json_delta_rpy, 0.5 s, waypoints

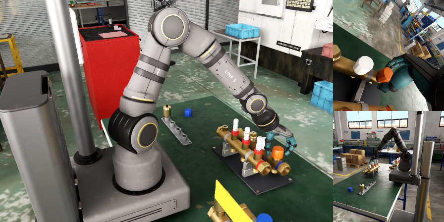R 499 -59 96, -2 0 -100, 94 -34 -2, 44, tips 13 11 104, 20 68 105, 6 67 105. Base. Camera -75 -594 620, 32 83 -46, 93 -37 -4

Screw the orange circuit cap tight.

{"arm": {"position": {"x": 2.5, "y": 0.4, "z": 4.8}, "rotation": {"roll": -0.1, "pitch": -0.6, "yaw": 38.2}, "thumb": {"thumb_x": 0.0, "thumb_y": 0.1, "thumb_z": 0.0}, "index": {"index_x": 0.2, "index_y": 0.4, "index_z": -0.3}}, "base": {"forward": -0.1, "left": -0.1, "turn_left": 0.0}}
